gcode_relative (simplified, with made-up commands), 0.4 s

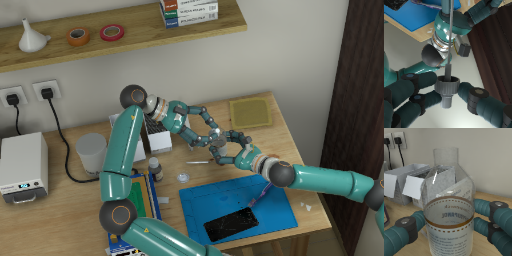R 570 317 109, 55 82 -16, 83 -55 0, 47, tips 0 -31 145, 12 33 146, -12 33 146. L 465 322 277, 10 -83 -55, 96 -6 26, 18, tips 0 19 145, 12 -20 146, -12 -13 146. Camera -478 150 1315, 67 16 -73, 16 -98 -7

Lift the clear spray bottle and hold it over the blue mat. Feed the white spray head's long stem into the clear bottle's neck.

T1 G91 G1 X-31.4 Y-12.1 Z-1.3 A0.1 B-0.1 C1.6 S32.6
T2 G91 G1 X35.7 Y-5.2 Z28.4 A-11.7 B6.0 C9.0 S3.3
